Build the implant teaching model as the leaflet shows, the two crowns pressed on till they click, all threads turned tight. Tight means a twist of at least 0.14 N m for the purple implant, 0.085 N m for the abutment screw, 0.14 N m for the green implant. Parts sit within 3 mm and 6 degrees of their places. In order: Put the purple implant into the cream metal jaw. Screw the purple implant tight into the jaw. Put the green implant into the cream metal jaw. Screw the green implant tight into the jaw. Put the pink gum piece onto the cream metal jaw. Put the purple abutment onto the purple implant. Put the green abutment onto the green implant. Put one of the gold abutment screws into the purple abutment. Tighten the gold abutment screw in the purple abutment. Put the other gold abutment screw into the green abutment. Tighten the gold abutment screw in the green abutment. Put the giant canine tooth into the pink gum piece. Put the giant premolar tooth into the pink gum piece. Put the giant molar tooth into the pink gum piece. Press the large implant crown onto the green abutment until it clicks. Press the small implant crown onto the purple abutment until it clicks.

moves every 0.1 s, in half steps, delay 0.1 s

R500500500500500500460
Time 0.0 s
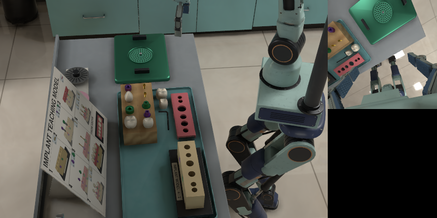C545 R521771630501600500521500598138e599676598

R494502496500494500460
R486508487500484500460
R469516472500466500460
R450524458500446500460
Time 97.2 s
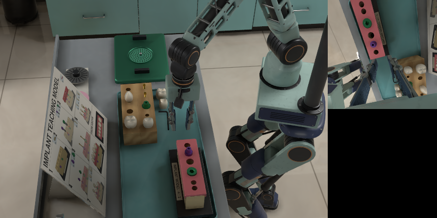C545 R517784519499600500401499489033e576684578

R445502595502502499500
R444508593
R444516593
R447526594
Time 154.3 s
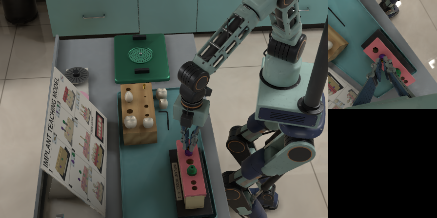C545 R525796505500600500593500464010e585687557

hold
hold
R500496500
R500488500500502500500
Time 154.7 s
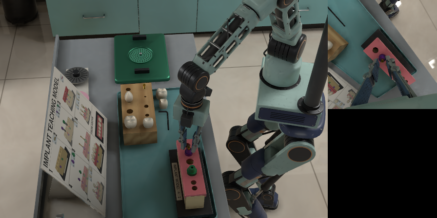C545 R525796505500600500593500464022e585687557

R500472500
R501456502
R499456507502494499500
R493468514502482499500
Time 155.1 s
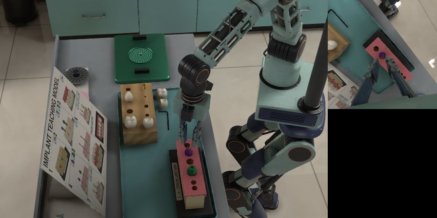C545 R525789506500600500593500464022e586685559

R486480528500464500500
R480486545500446500500
R474488561500426500500
R469490570502412499500
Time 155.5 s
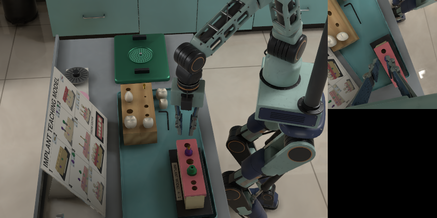C545 R521784513500600500600500496022e586684563

R466492578502406499500
R466494578502404499500
R466496578500404500500
R467498577501404502500
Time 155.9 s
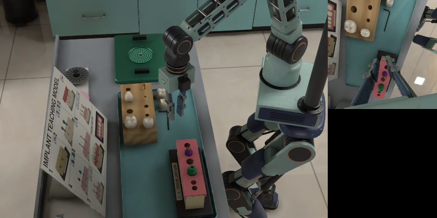C545 R513783530500600500578500563022e584682571

R466498579503402501500
R466498578503402501500
R466504578502402499500
R466508578502404499500
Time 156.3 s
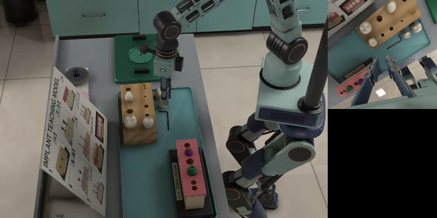C545 R506782547500600500515500599022e582681578

R464514578503402501500
R466520578501402502500
R466526579501402502500
R467530577503404501500
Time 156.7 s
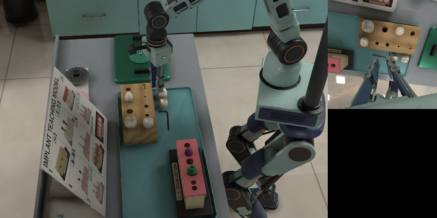C545 R498786564500600499444501583022e578682583

R466534578503404501500
R465536576502404499500
R471536569502414499500
R477536558501430502500e471514519
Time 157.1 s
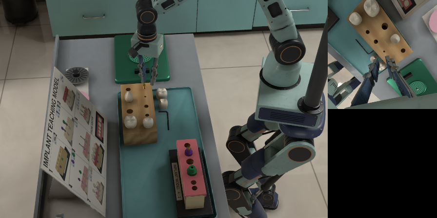C545 R490794581501600500403501525022e570685589

R482532540501448502500
R489528524501468502500
R494520511501484502500
R500512504
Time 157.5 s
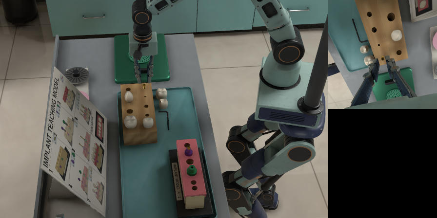C545 R487800589500600499400500491022e564688593

hold
R500502500
hold
hold
R499504498
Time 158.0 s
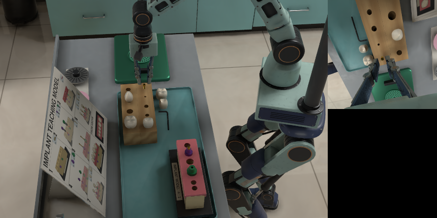C545 R487802589500600500401500490022e563688593

R499508498
R499516498
R500522500
R502520499
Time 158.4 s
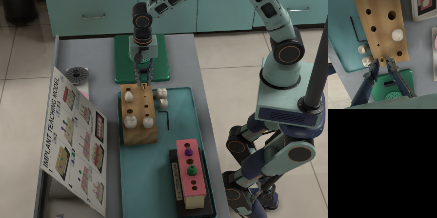C545 R487804589500600500401500490022e562689593

R500512500
hold
hold
hold
R500500500502500499478
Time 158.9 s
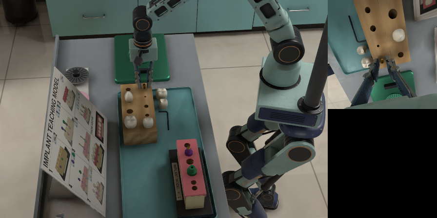C545 R487806589500600500401500490022e561690593

hold
R500500500500500500500
hold
hold
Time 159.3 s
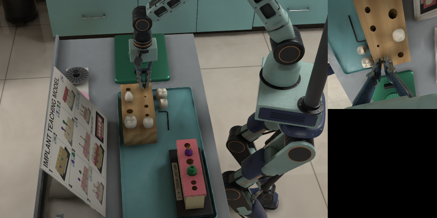C545 R487806589500600500401500490009e561690593

hold
hold
R502490499
R502478499
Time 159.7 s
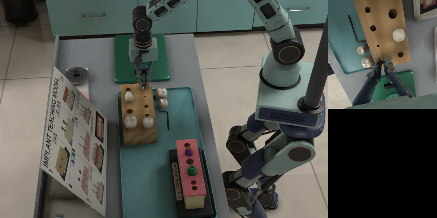C545 R487806589500600500401500490008e561690593

R500458500
R500438500
R500418500
R501408497
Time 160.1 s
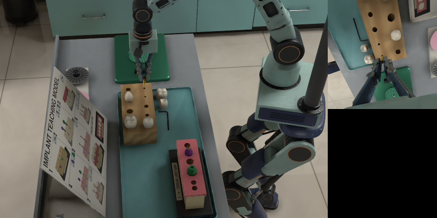C545 R487795589499600500401500490008e565687593

R503416488499494498500
R509430475499486498500
R518450451500474500500
R528468427500462500500
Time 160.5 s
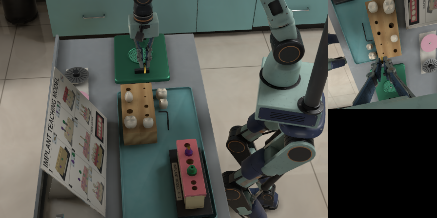C545 R488778585500600500402500482008e572684593

R537482402502448499500
R543490386502440499500
R544496379499436498500
R545498381499436498500
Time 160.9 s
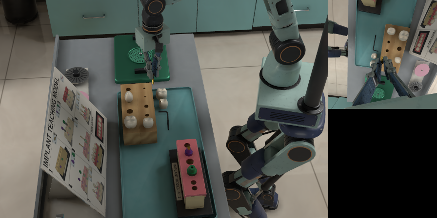C545 R497774562500600501417500445008e578681589

R545500381499436498500
R544502379498438501500
R544506379498438501500
R545508381499436498500
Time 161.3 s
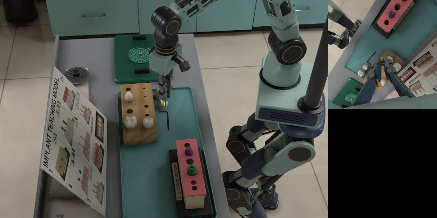C545 R507774536499600501453500412008e578681584

R544512384499438498500
R544514384498438501500
R545518381498436501500
R544520384498438501500e474526448
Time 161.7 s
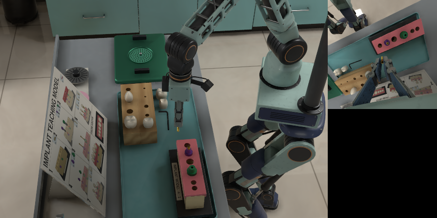C545 R518777510500600501500501400008e573685576

R539524397497446499500e478528448
R530522418497458499500e479526457
R520520444498470501500e484520472
R512518467498482501500
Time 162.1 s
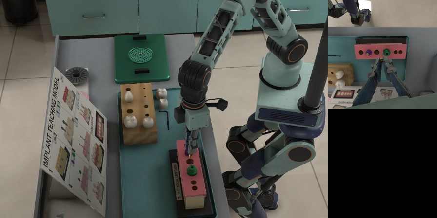C545 R526782489500600501537500407008e568691565

R507512486498492501500
R501506497
hold
hold
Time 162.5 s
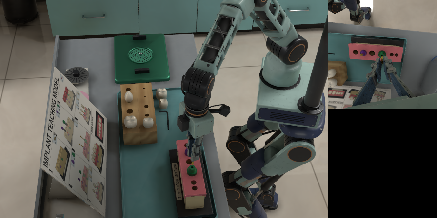C545 R527784486500600500543500410008e566693562

hold
R500502500
R500506500
R500510500
R500510500
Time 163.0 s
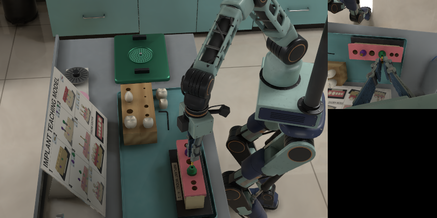C545 R527785486500600500543500410008e566693562

R500510500
R500510500
R500512500
R500512500
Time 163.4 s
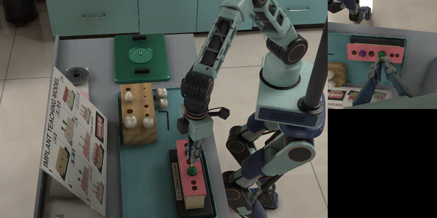C545 R527787486500600500543500410008e565694562

R500512500
R500510500
R500510500
R500512500
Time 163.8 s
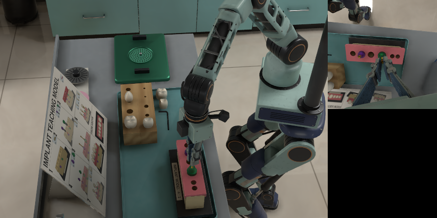C545 R527790486500600500543500410008e565694562

R500512500
R498512501
R498512501
R501510502
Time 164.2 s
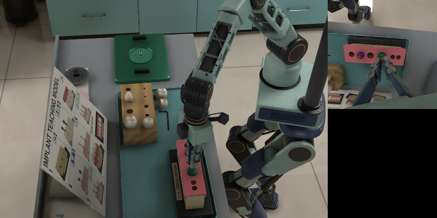C545 R527792486500600500543500410008e564695561

R501510502
R500510500
R500512500
R500512500
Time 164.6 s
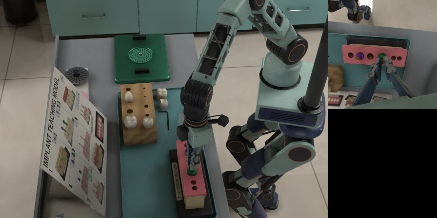C545 R527795487500600500543500410008e564695561

R500510500
R500510500
R500500500
hold
